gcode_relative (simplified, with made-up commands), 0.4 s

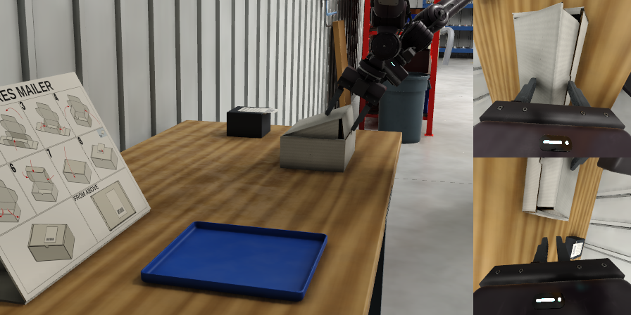R 482 -189 158, 64 29 -71, 65 29 70, 16. L 501 -3 111, 47 3 -88, -88 -5 -47, 64. Base. Camera 220 1622 400, 32 -92 -23, -94 -33 0

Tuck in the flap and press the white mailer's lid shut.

T2 G91 G1 X-8.9 Y-0.9 Z-3.7 A-0.6 B11.8 C0.0 S78.4
